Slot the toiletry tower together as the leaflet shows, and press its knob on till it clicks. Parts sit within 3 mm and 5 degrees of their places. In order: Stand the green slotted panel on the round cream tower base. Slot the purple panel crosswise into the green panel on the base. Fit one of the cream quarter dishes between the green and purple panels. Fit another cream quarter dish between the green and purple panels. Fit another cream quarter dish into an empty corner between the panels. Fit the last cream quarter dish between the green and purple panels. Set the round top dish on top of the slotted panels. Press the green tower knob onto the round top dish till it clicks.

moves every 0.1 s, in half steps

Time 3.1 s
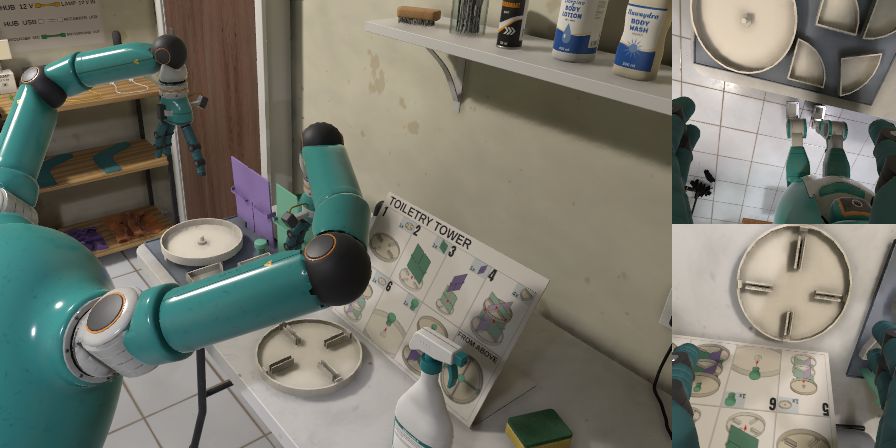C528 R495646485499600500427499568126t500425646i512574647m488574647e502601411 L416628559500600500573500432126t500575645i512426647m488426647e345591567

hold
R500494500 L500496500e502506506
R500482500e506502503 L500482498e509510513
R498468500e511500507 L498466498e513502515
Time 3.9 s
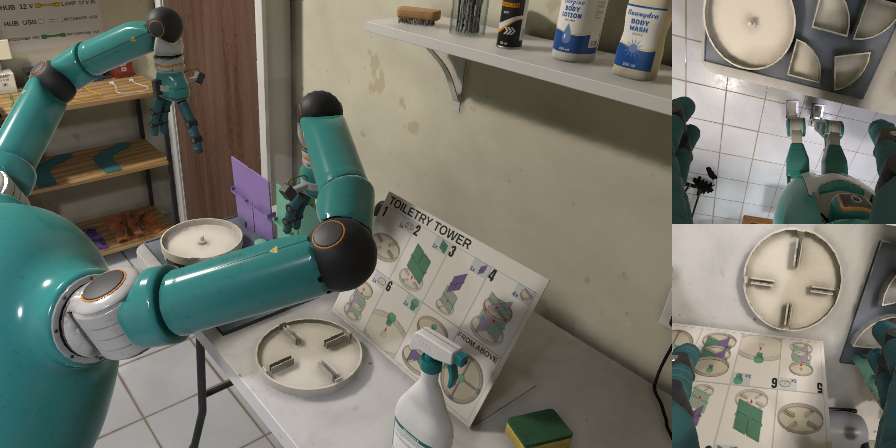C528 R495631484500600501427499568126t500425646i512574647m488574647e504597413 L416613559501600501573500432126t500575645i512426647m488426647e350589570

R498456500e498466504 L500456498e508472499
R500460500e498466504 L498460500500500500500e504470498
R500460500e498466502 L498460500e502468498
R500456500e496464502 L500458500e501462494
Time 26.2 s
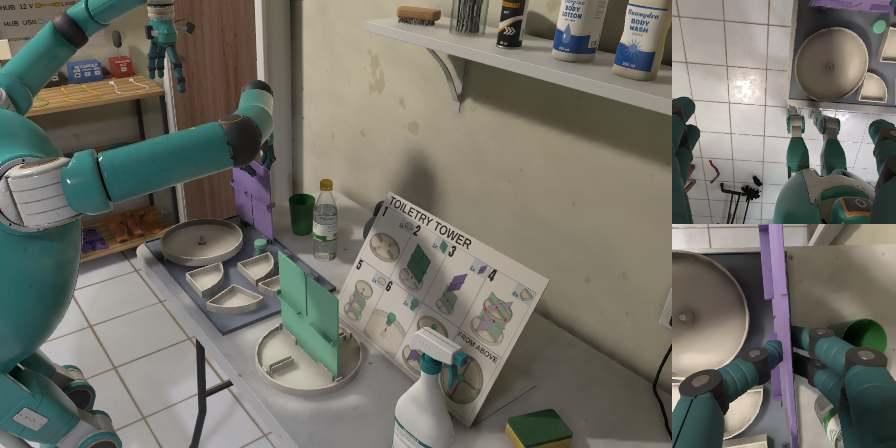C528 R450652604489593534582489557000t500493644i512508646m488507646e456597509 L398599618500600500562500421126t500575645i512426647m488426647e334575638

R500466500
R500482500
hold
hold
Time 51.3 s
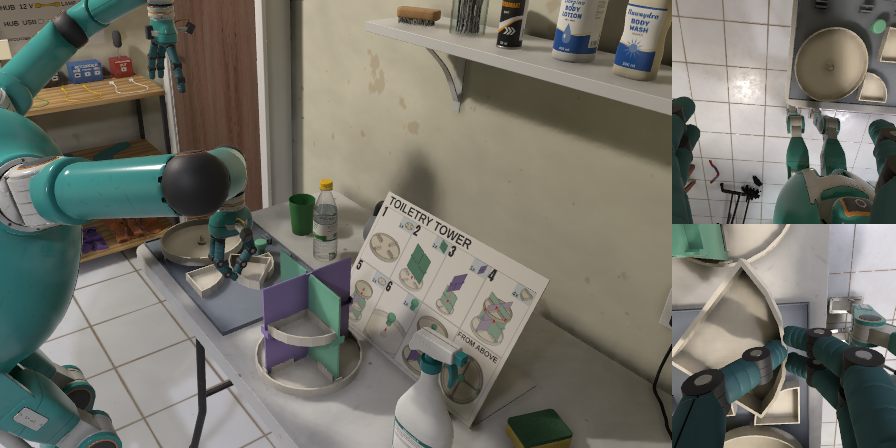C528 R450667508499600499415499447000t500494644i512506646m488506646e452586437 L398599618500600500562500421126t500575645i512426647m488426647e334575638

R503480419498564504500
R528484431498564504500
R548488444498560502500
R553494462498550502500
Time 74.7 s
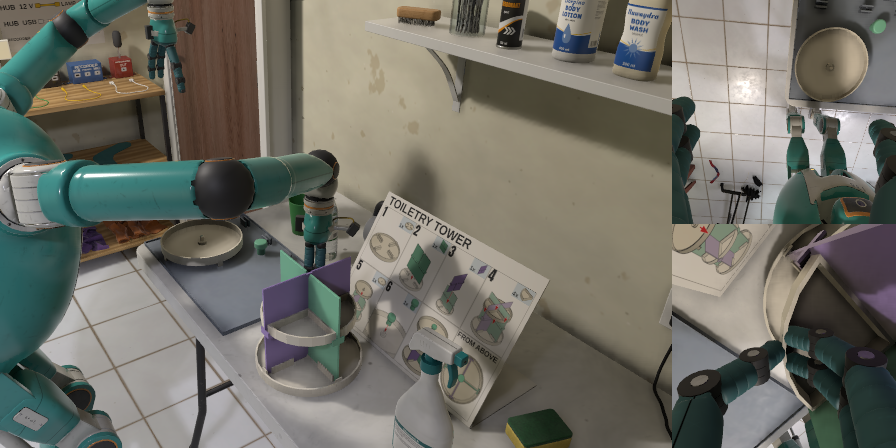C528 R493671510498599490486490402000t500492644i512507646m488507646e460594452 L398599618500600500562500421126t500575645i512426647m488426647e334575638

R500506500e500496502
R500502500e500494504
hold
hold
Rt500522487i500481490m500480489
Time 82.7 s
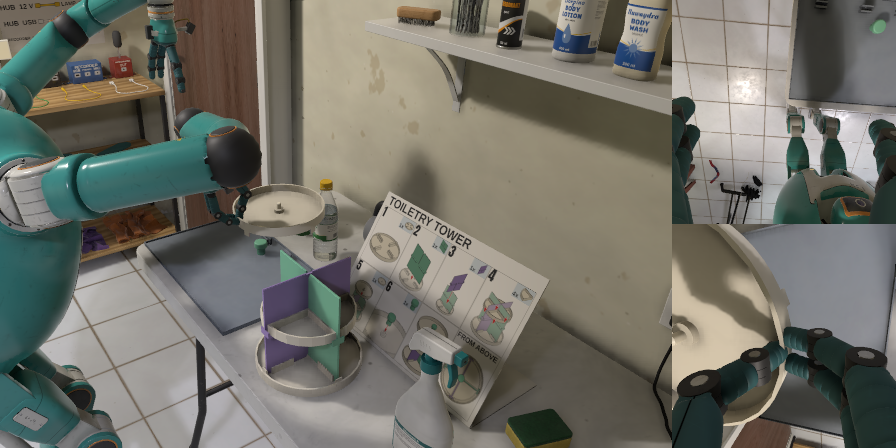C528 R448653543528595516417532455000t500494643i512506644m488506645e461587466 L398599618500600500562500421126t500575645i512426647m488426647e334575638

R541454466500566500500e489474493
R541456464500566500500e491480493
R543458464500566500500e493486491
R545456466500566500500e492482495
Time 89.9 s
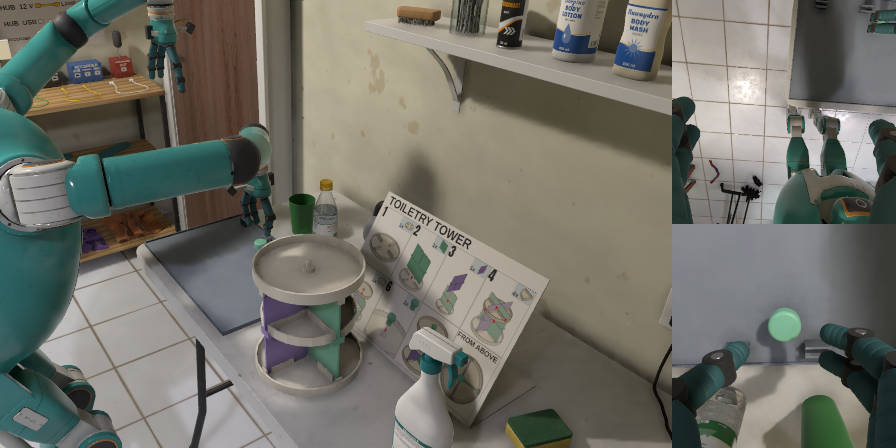C528 R454683586500600500441500580053t500464646i512535646m488535647e455608513 L398599618500600500562500421126t500575645i512426647m488426647e334575638

R500508498
R500520498
R500532498
R500540500t500504500i500496500m500496500e497514506
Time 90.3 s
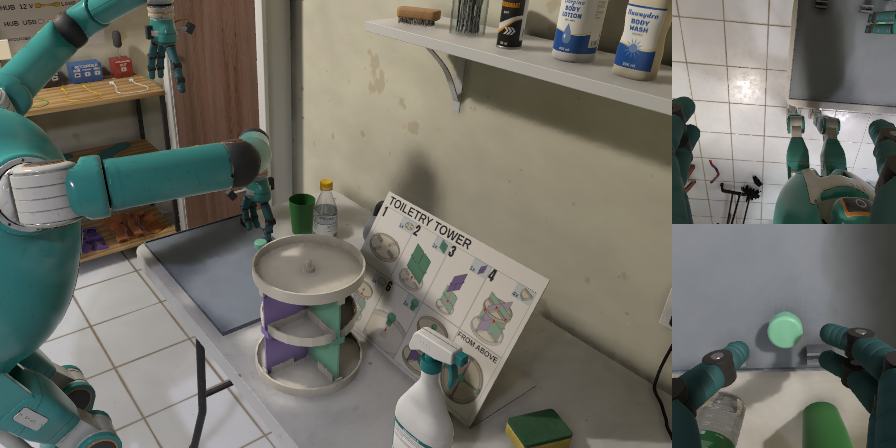C528 R453687586500600500441500580053t500464646i512535646m488535647e455610514 L398599618500600500562500421126t500575645i512426647m488426647e334575638

R500542500t500505500i500495500m500495500
R502538500t500505500m500495500
R500528500500498500500t500504499m500497499
R500516500t500511497i500492498m500491498
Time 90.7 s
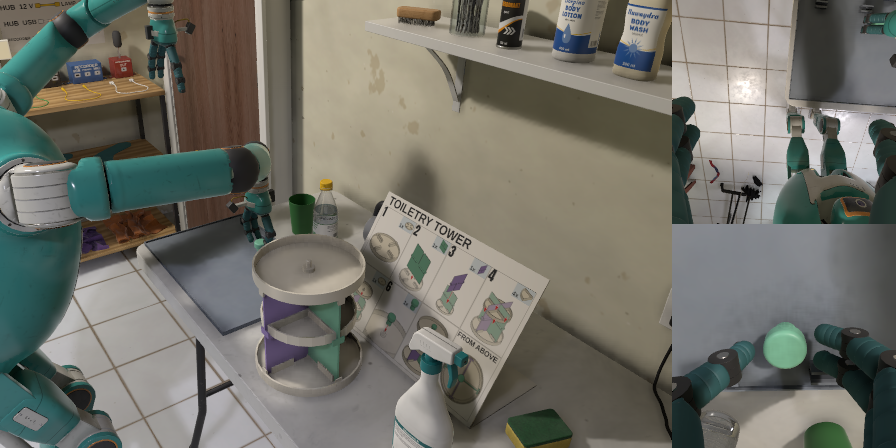C528 R453695586500600500440500580044t500469645i512530647m488530647e454614515 L398599618500600500562501421126t500575645i512426647m488426647e334575638

R500508500t500503500i500498500m500497500
Rt500498501m500501501
hold
Rt500503500i500497500m500496500
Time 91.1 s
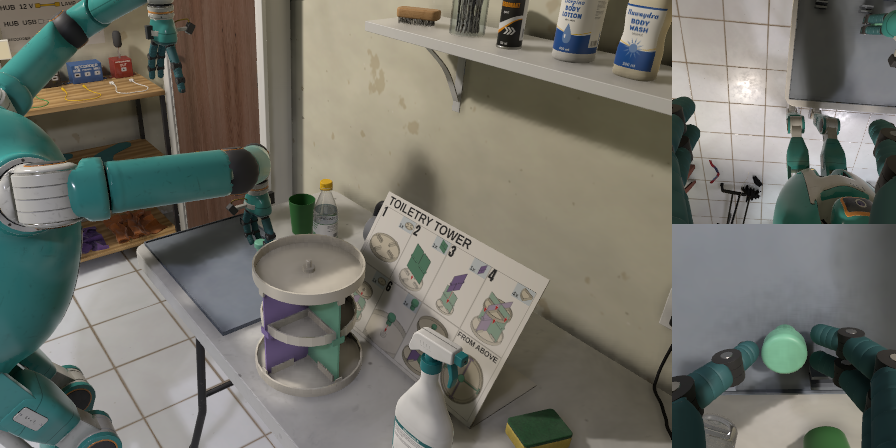C528 R453696586500600500440500580040t500471645i512528646m488528647e454614515 L398599618500600500562500421126t500575645i512426647m488426647e334575638

Rt500512500i500488500m500487500
hold
Rt500511500i500488500m500489500
Rt500511495i500494497m500492496
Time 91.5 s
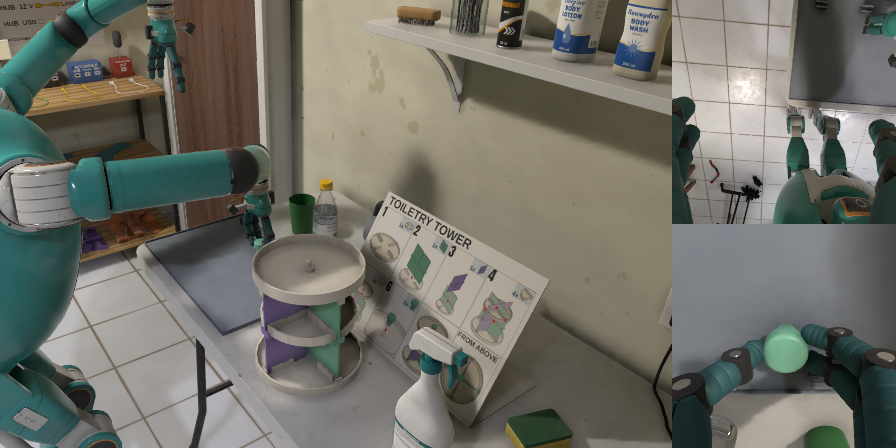C528 R453696586500600500440500580026t500478646i512521647m488521648e454614515 L398599618500600500562500421126t500575645i512426647m488426647e334575638

Rt500523488i500485493m500482492
R502500500t500533481i500477488m500475487
R500492500t500531483m500474488
R500480500t500532483i500474489m500472487
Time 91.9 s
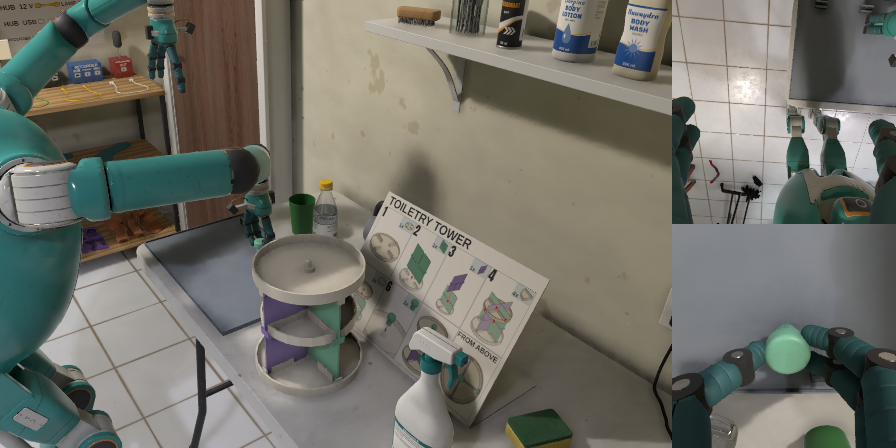C528 R454696586500600500440500580023t500481644i512520646m488521647e454614515 L398599618500600500562501421126t500575645i512426647m488426647e334575638

R500460500
R500446500
R498450500
R498464500
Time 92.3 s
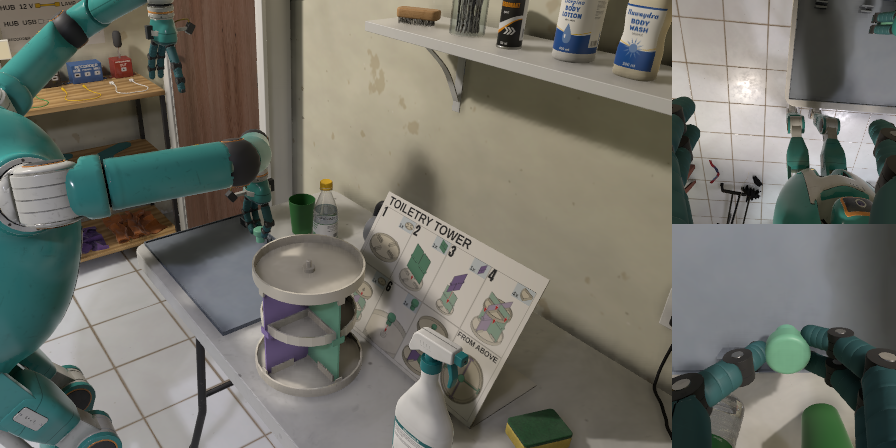C528 R454686586500600500440500580023t500481644i512520646m488521647e455609513 L398599618500600500562500421126t500575645i512426647m488426647e334575638

R500482500
R500494500
hold
hold
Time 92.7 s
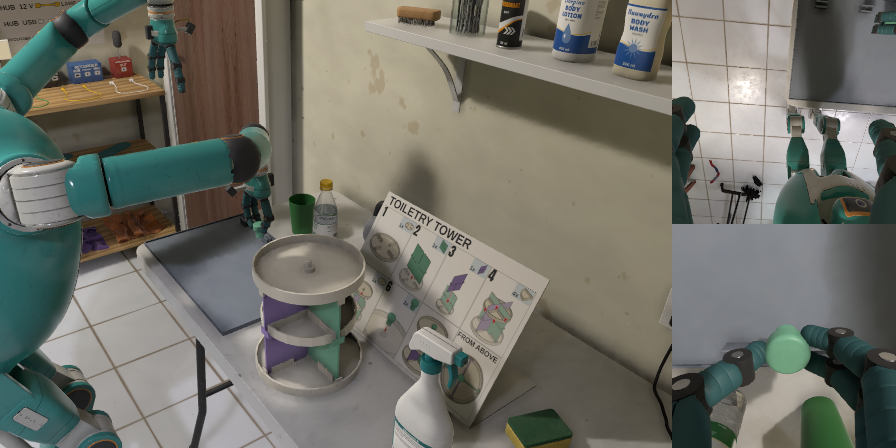C528 R453683586500600500440500580023t500481644i512520646m488521647e455607513 L398599618500600500562500421126t500575645i512426647m488426647e334575638

R503494492
R506486481
R513472465500502500500
R518460448
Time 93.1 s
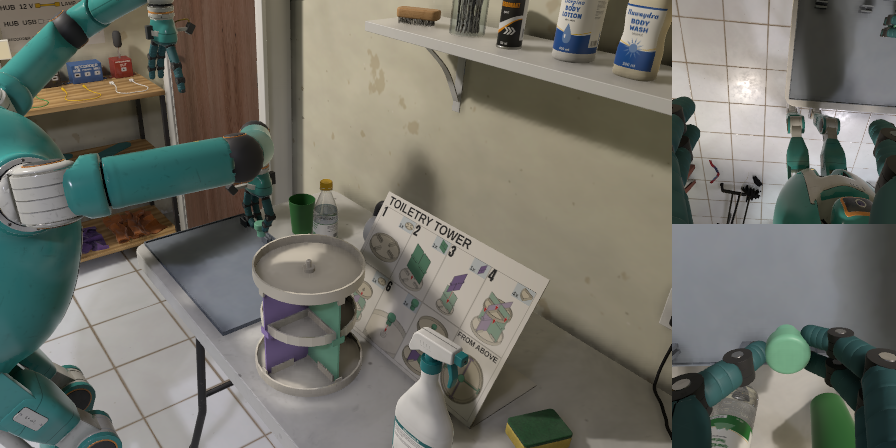C528 R455680582500600500440500580023t500481644i512520646m488521647e457605509 L398599618500600500562500421126t500575645i512426647m488426647e334575638

R524448432
R526444424
R529440417500500502500
R529440417
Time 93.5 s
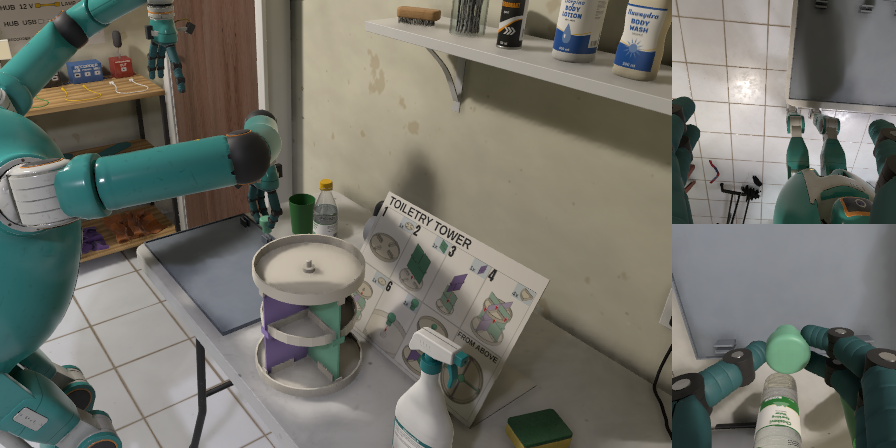C528 R462667564500600501441500580023t500481644i512520646m488521647e462597492 L398599618500600500562500421126t500575645i512426647m488426647e334575638

R529438419500500500500
R528436421500500500500
R527434419
R528434421
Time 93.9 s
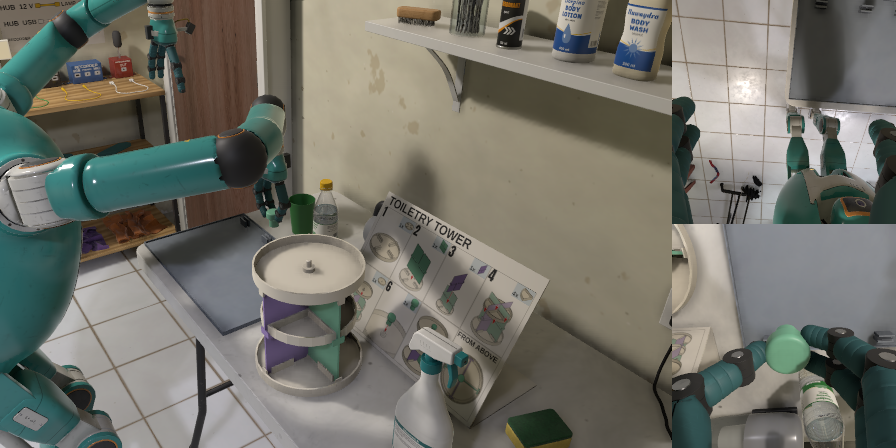C528 R468653547501600502440499580023t500481644i512520646m488521647e463590473 L398599618500600500562500421126t500575645i512426647m488426647e334575638

R528434421500500500500
R529436419
R529442417500500502500
R533448413e476480428
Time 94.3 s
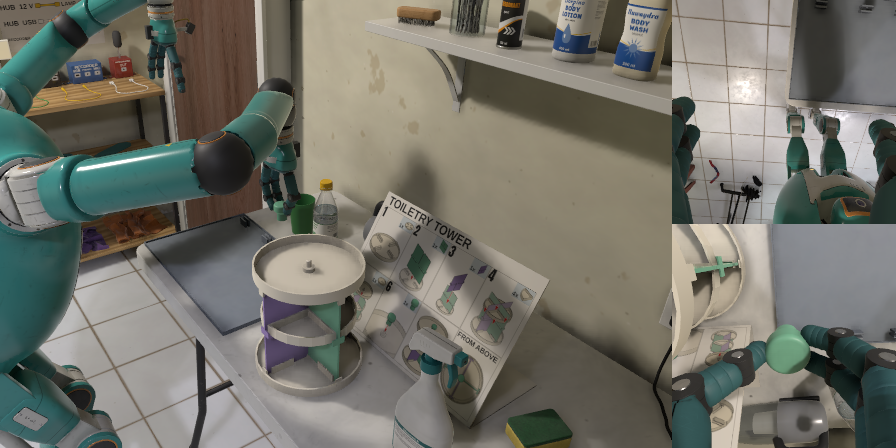C528 R474641532501600502440499580023t500481644i512520646m488521647e460586457 L398599618500600500562500421126t500575645i512426647m488426647e334575638

R533458409500500500500
R532468405
R534480401500500500500
R536488401
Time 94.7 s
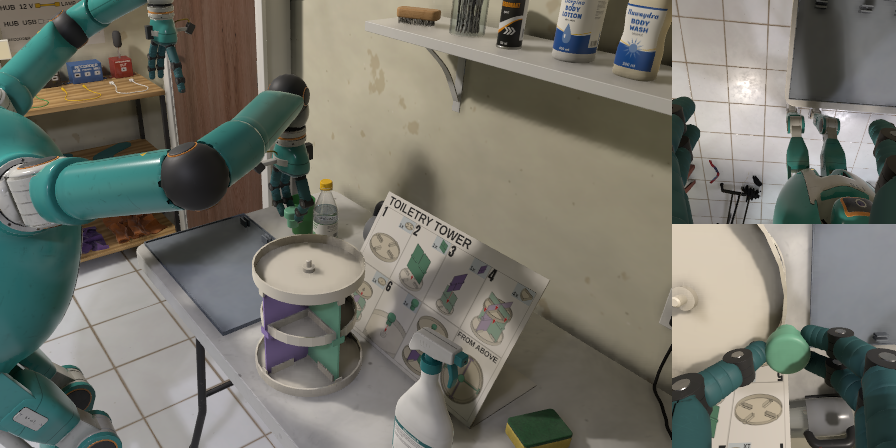C528 R482633509502600503440499580023t500481644i512520646m488521647e453584441 L398599618500600500562500421126t500575645i512426647m488426647e334575638

R534496403
R531502409500500500500
R528506421
R523508438
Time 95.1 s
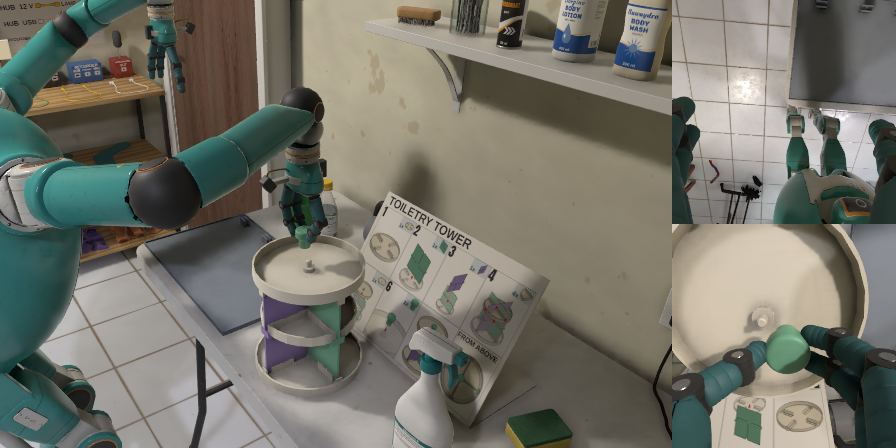C528 R488633492502600503440498580023t500481644i512520646m488521647e446585428 L398599618500600500562500421126t500575645i512426647m488426647e334575638

R513506461
R506506479
R503504492
hold
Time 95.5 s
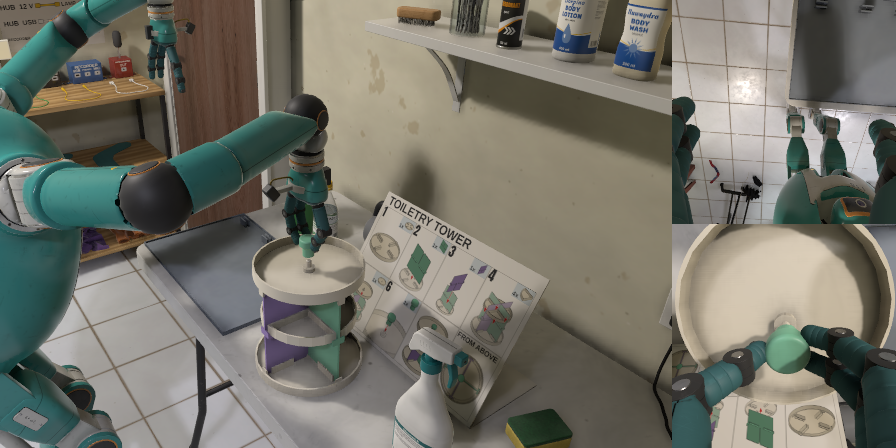C528 R490634486502600503440499580023t500481644i512520646m488521647e444585426 L398599618500600500562500421126t500575645i512426647m488426647e334575638

hold
hold
R500506500504500502500
R502512500
R502516500
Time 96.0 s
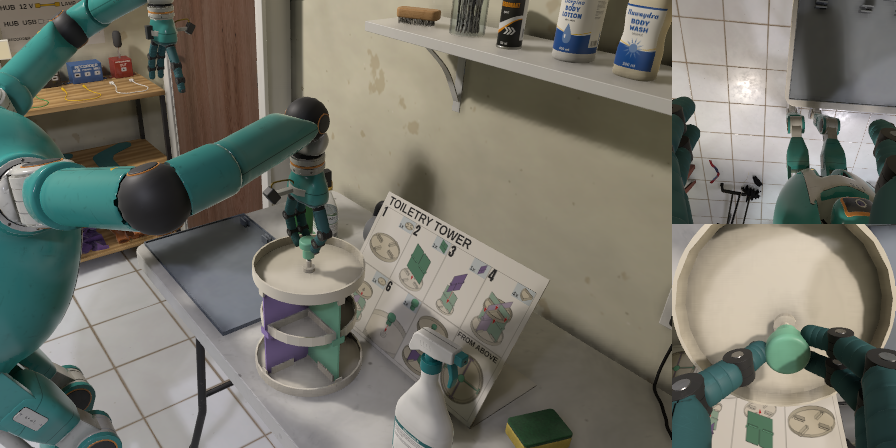C528 R490636486501600505440497580023t500481644i512520646m488521647e443585425 L398599618500600500562500421126t500575645i512426647m488426647e334575638

R500518500
R500518500t500531484m500471487
R500518500502500500500
R500516500
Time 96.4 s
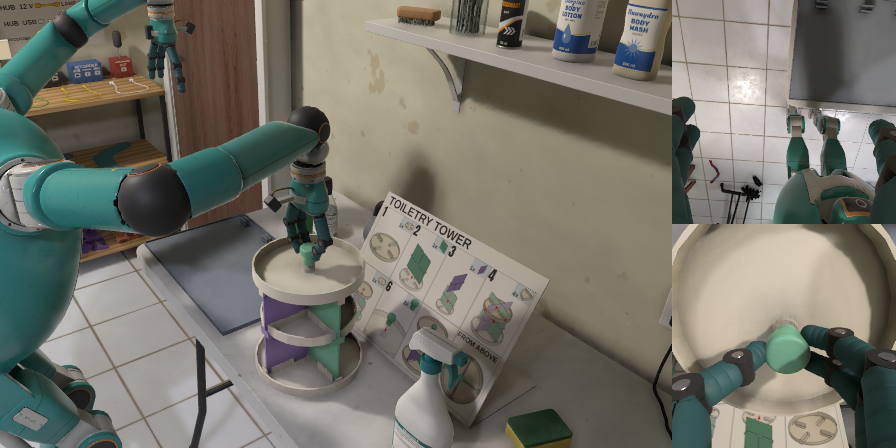C528 R491640486501600505440496580023t500481644i512520646m488520647e443586425 L398599618500600500562500421126t500575645i512426647m488426647e334575638

R500514500
R500512500
R500514500
R500510500
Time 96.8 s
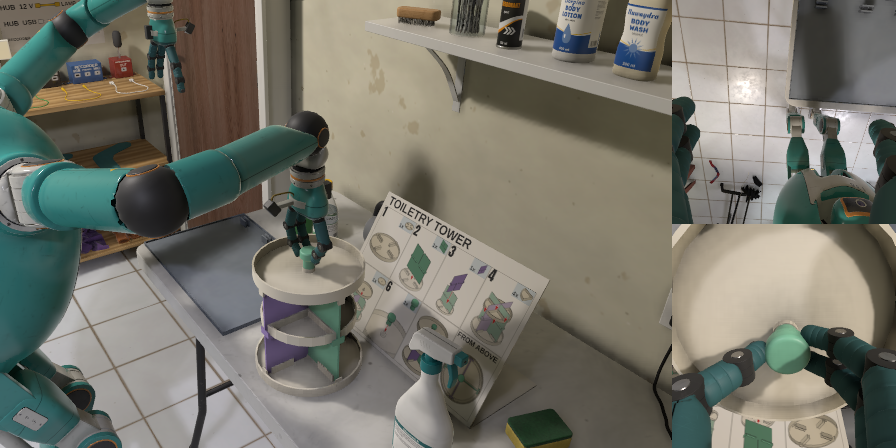C528 R491641486501600506440496580023t500481644i512520646m488521647e443586424 L398599618500600500562500421126t500575645i512426647m488426647e334575638

R500502500
R500496500
R500492500
R500490500
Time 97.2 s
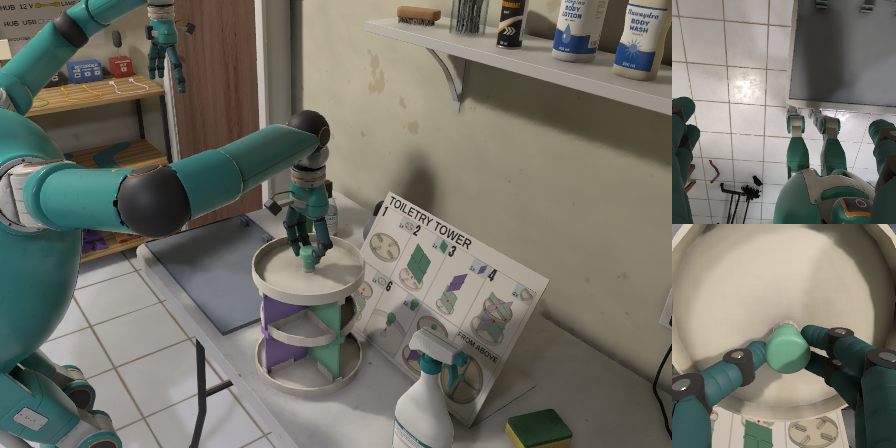C528 R491640486501600505440496580023t500481644i512520646m488520647e443586425 L398599618500600500562501421126t500575645i512426647m488426647e334575638

hold
hold
hold
R500500502
R500502500
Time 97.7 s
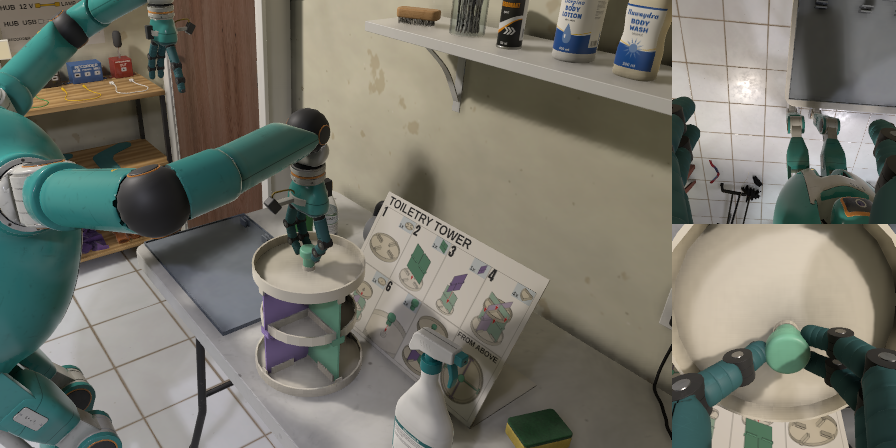C528 R491640486501600506440496580023t500481644i512520646m488520647e443586425 L398599618500600500562501421126t500575645i512426647m488426647e334575638

R500504500
R498504500t500524489i500480492m500478491
Rt500508497i500493498m500492498
Rt500499500i500501500m500501500
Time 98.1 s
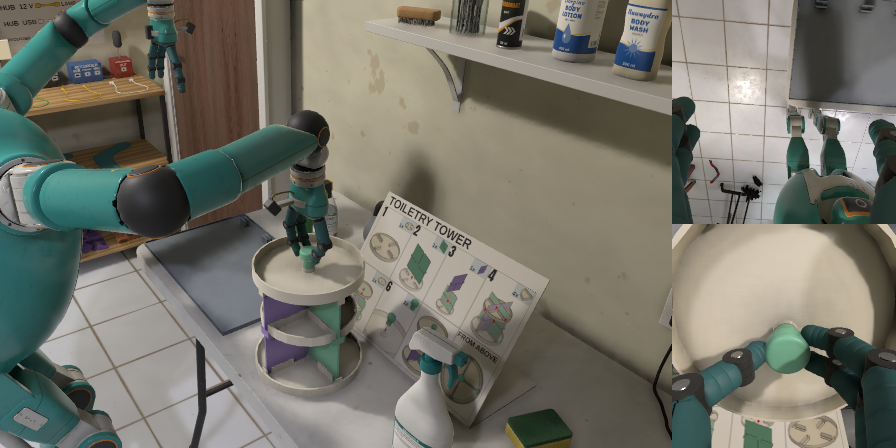C528 R490641486501600505440496580023t500480644i512521646m488521647e443586425 L398599618500600500562501421126t500575645i512426647m488426647e334575638

Rt500498500i500502500m500502500
Rt500497500i500503500m500503500
Rt500497500i500504500m500504500
Rt500492500i500508500m500508499
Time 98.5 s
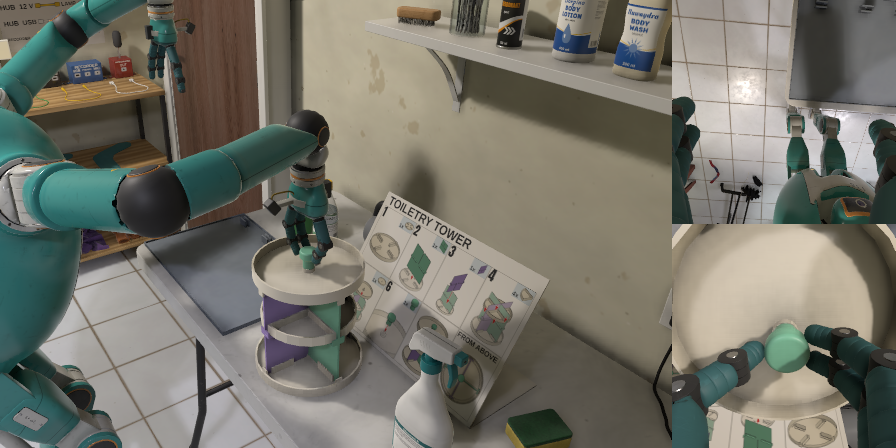C528 R490640486501600506440496580030t500476645i512524646m488524647e443586424 L398599618500600500562500421126t500575645i512426647m488426647e334575638

Ri500506500m500506499
hold
hold
R500498500t500495500i500504500m500504500
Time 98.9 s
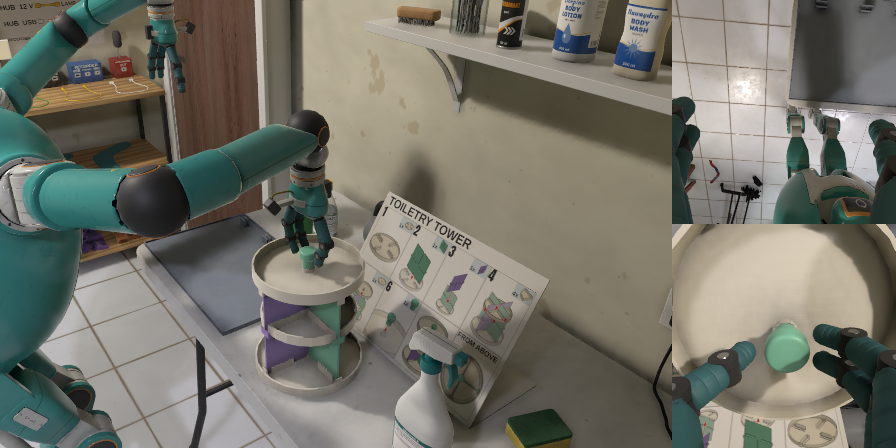C528 R490640486501600506440496580043t500470645i512530646m488530646e443586424 L398599618500600500562500421126t500575645i512426647m488426647e334575638

R500492500t500491500i500508500m500508500
R500480500
R498464500
R494452500t500497500i500504500m500504500
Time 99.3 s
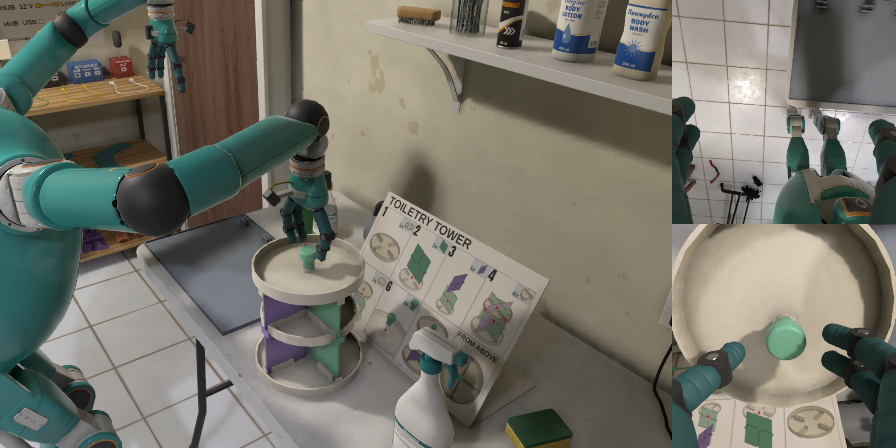C528 R490635486501600506440496580059t500461645i512537646m488537646e443585425 L398599618500600500562501421126t500575645i512426647m488426647e334575638

R480452500t500490500i500511500m500511500
R460460499t500482500i500519500m500519500
R434474497t500477501i500525500m500525500
R415486497t500473500i500526500m500527500
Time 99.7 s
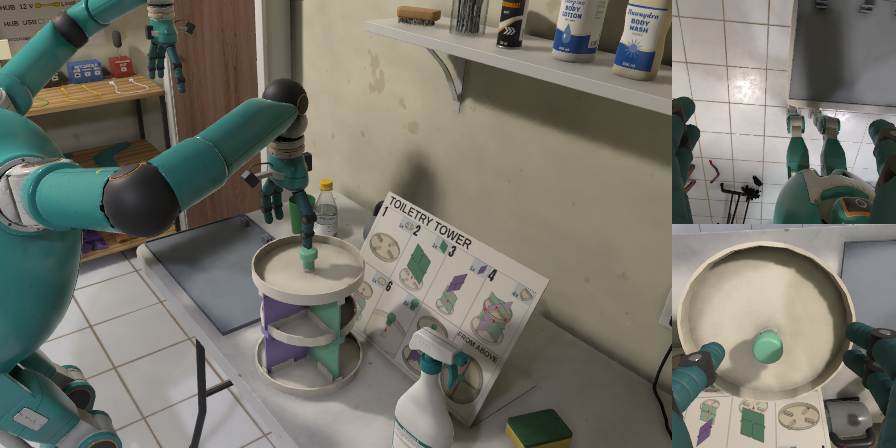C528 R482628486501600506440496580092t500445645i512554647m488554647e440584422 L398599618500600500562500421126t500575645i512426647m488426647e334575638

R407492496t500482501i500516501m500516501
R405494496i500511499m500511499e467506469
R413494497t500495500m500504500
R428496498
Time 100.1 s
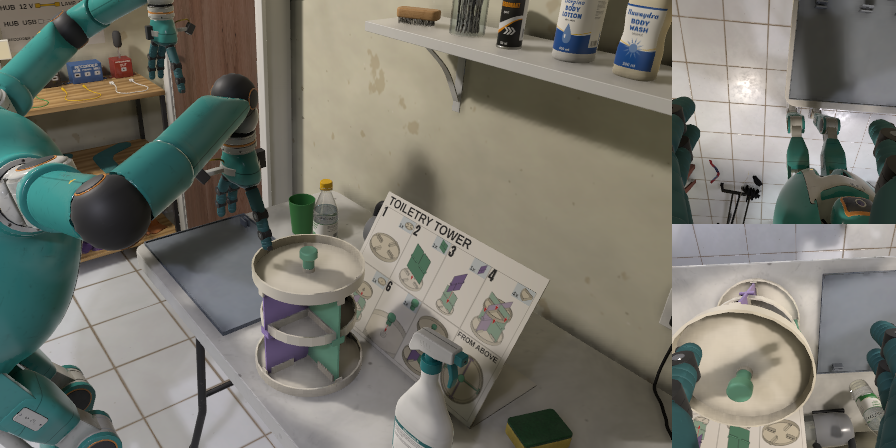C528 R460626485502600505440497580126t500426646i512573647m488574647e433585415 L398599618500600500562500421126t500575645i512426647m488426647e334575638

R450498498t500498499m500501500
R468498499i500501500
R486498499
hold
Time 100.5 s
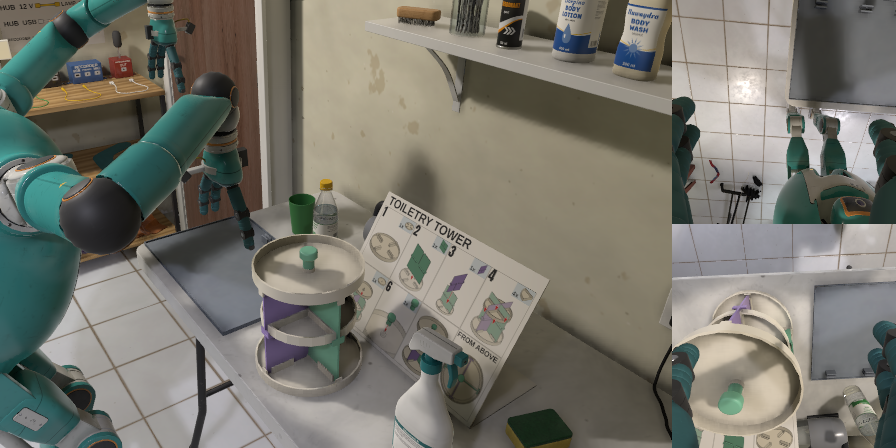C528 R454625485502600505440497580126t500425645i512574646m488574647e430585413 L398599618500600500562500421126t500575645i512426647m488426647e334575638

R500500500500500502500
hold
hold
hold
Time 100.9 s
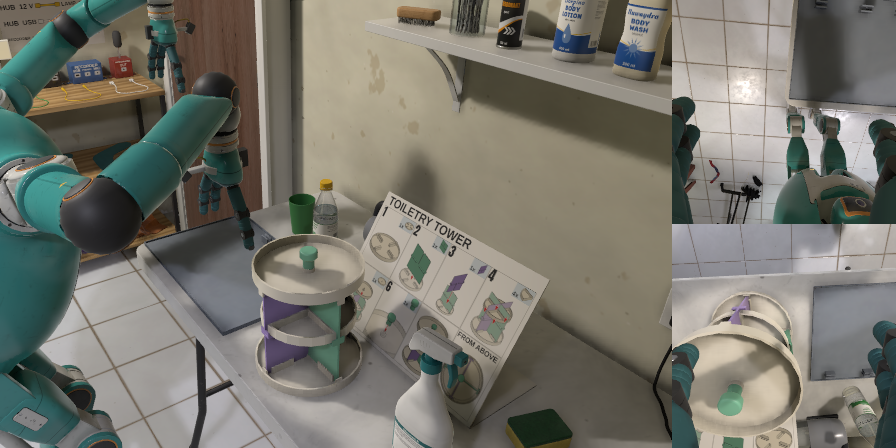C528 R454625485501600505440496580126t500425645i512574646m488574647e430585413 L398599618500600500562500421126t500575645i512426647m488426647e334575638

hold
hold
hold
hold
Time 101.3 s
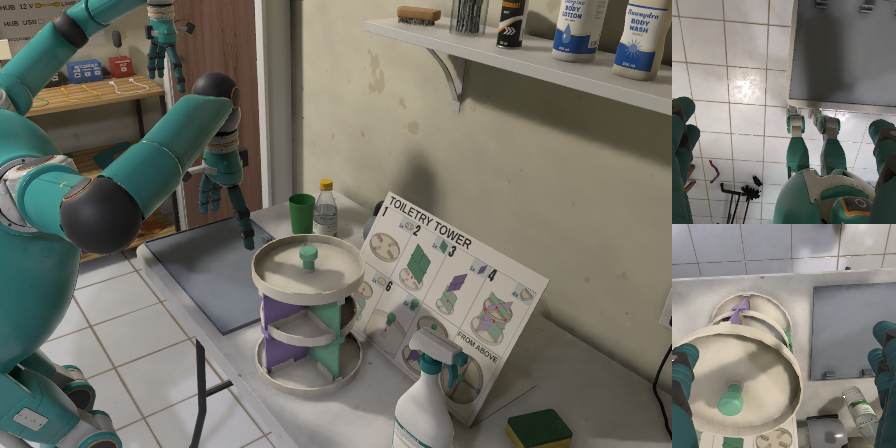C528 R454625485501600505440496580126t500425645i512574646m488574647e430585413 L398599618500600500562500421126t500575645i512426647m488426647e334575638

hold
hold
hold
hold
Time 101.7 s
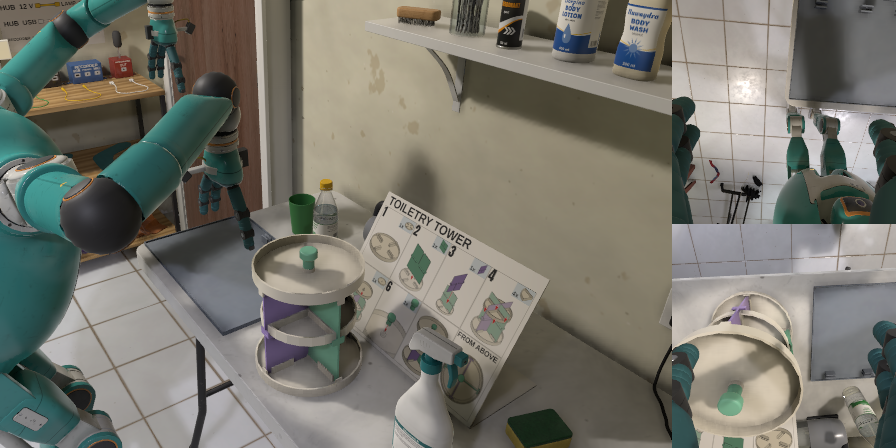C528 R454625485501600505440496580126t500425645i512574646m488574647e430585413 L398599618500600500562500421126t500575645i512426647m488426647e334575638

done
